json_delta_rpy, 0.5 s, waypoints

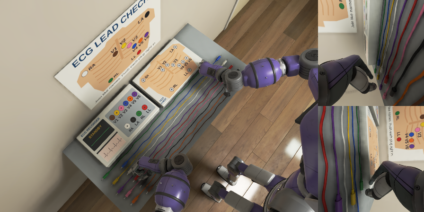R 566 -296 45, 37 -60 -71, 86 50 2, 6, tips 16 32 124, 16 62 125, 6 44 74, -10 40 66. L 469 321 59, 4 82 -57, -100 -1 -8, 6, tips 15 -32 124, 15 -61 125, 6 -43 74, -10 -41 66. Base. Camera 401 243 1054, 20 -21 -96, -75 -66 -1

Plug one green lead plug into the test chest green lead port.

{"right": {"position": {"x": 0.1, "y": -6.7, "z": -25.4}, "rotation": {"roll": 0.5, "pitch": 0.1, "yaw": -0.1}, "grip": 0.07, "thumb": {"thumb_x": 0.0, "thumb_y": 0.1, "thumb_z": 0.0}, "index": {"index_x": -0.3, "index_y": 0.4, "index_z": 0.7}, "middle": {"middle_x": 0.0, "middle_y": -0.4, "middle_z": 0.2}, "ring": {"ring_x": 0.0, "ring_y": 0.0, "ring_z": -0.1}}, "left": {"position": {"x": 0.1, "y": 0.2, "z": 0.0}, "rotation": {"roll": -0.8, "pitch": 0.4, "yaw": -0.1}, "grip": 0.07, "thumb": {"thumb_x": 0.0, "thumb_y": -0.1, "thumb_z": 0.0}, "index": {"index_x": -0.4, "index_y": -1.0, "index_z": 0.7}, "middle": {"middle_x": 0.1, "middle_y": 0.4, "middle_z": 0.2}, "ring": {"ring_x": 0.0, "ring_y": 0.8, "ring_z": 0.1}}, "base": {"forward": -0.6, "left": 0.5, "turn_left": 0.0}}
